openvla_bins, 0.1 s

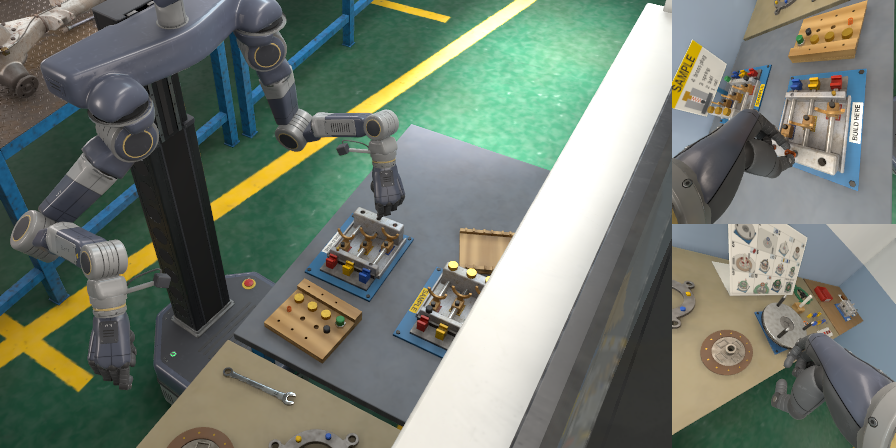R -396 289 1322, 2 70 71, 8 71 -70, 10, tips 18 29 106, 18 65 108, 6 43 74, -10 40 66, -21 39 59. L 115 -35 1797, -2 54 84, -19 -83 53, 1, tips 15 -35 125, 16 -58 126, 7 -44 67, -10 -41 60, -21 -40 54. Base. Camera 1358, -2 -70 -71

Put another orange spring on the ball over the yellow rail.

128 128 128 128 128 128 28 128 128 128 128 128 128 128 128 128 128 128 128 128 128 128 127 130 129 128 125 131 0 128 128 128 128 128 128 128 128 128 128 128 128 128 128 128 128 128 128
